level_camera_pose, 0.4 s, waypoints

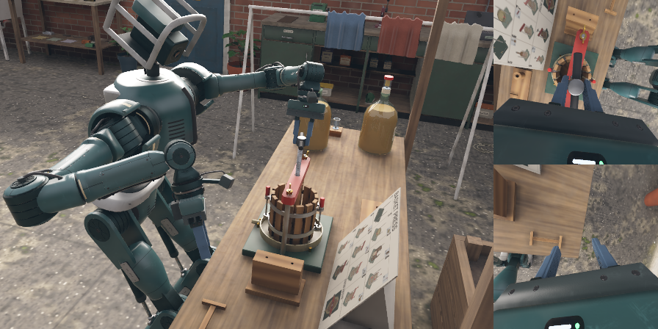R -63 592 737, 28 92 -28, 9 -32 -94, 60. L 195 541 1204, -9 94 -33, -96 0 27, 27. Base. Camera 913, 2 46 89, 100 -5 0
R484648434528592472509468406060 L549635551491594467404500527027 B500500500

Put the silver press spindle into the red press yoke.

L549635551489594468406500534000
